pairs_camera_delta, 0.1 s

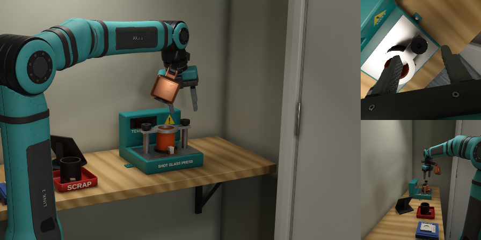R 9 -36 1780, 16 90 40, 98 -11 -14, 59. Camera 573, 2 -97 -25

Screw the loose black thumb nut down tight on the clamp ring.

position x=-14 y=-13 z=-23 rotation rx=+5.9 ry=-4.4 rz=-8.6 grip=+5
